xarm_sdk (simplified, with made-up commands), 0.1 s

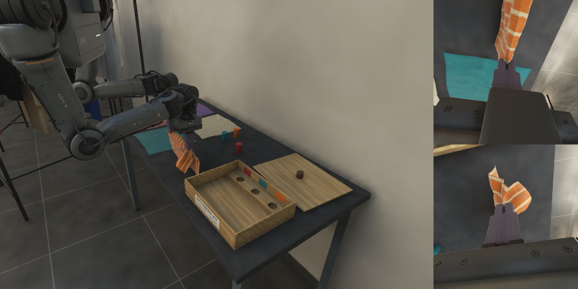R 369 14 898, 0 0 -100, -87 -49 0, 2. L 289 164 900, 0 0 -100, -87 -50 0, 2. Base. Camera 413 -889 1402, 6 87 -48, 100 -7 1
right.set_servo_cartesian([368.9, 13.9, 898.4, 179.9, 0.1, -60.7])
right.set_gripper_position(18)
left.set_servo_cartesian([288.9, 163.9, 899.7, -180.0, 0.1, -60.3])
left.set_gripper_position(17)
base.move(0.0, 0.0, 0.0)

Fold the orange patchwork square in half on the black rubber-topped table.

right.set_servo_cartesian([370.9, 13.8, 898.4, 180.0, -0.1, -60.7])
right.set_gripper_position(14)
left.set_servo_cartesian([289.8, 163.9, 898.7, -179.9, 0.0, -60.4])
left.set_gripper_position(0)
base.move(-0.1, 0.1, 0.0)
